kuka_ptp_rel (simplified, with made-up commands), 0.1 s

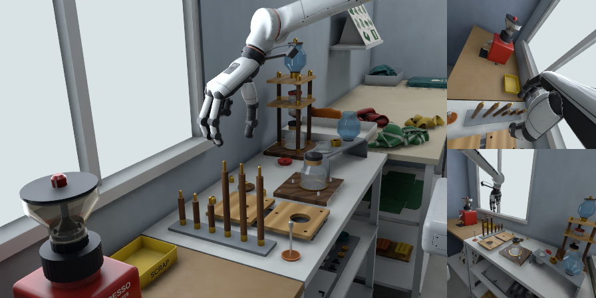R joints -8 16 93 19 60 -84, 645 199 289, 1 -2 -100, 52 86 -2, 72, tips 21 20 177, 34 113 178, 9 113 178, -14 57 94, -30 55 85. Torso joints 531. Base. Camera 121 1099 593, 50 -81 -31, -86 -51 -5

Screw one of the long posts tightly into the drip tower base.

PTP_REL {A1 -0.55, A2 2.34, A3 -2.21, A4 -0.20, A5 2.79, A6 -4.54}
